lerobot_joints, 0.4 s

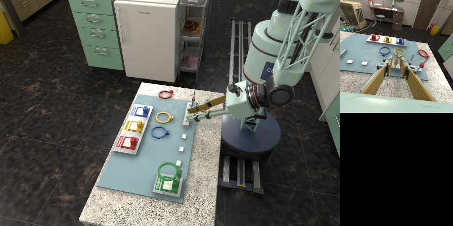R joints 10 51 128 80 -57 -1, 608 -390 82, 1 -84 -54, -100 -1 0, 30. Torso joints 190. Base. Camera 1276 -342 788, -67 -15 -73, -21 98 0
{"j1.pos": 10.4, "j2.pos": 50.7, "j3.pos": 128.1, "j4.pos": 80.0, "j5.pos": -57.1, "j6.pos": -1.2, "grip.pos": 17, "t1.pos": 189.6, "forward.pos": 0.0, "left.pos": 0.0, "turn_left.pos": 0.0}

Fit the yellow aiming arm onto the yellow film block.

{"j1.pos": 10.4, "j2.pos": 50.7, "j3.pos": 128.4, "j4.pos": 79.4, "j5.pos": -57.1, "j6.pos": -0.9, "grip.pos": 0, "t1.pos": 189.6, "forward.pos": 0.0, "left.pos": 0.0, "turn_left.pos": 0.0}
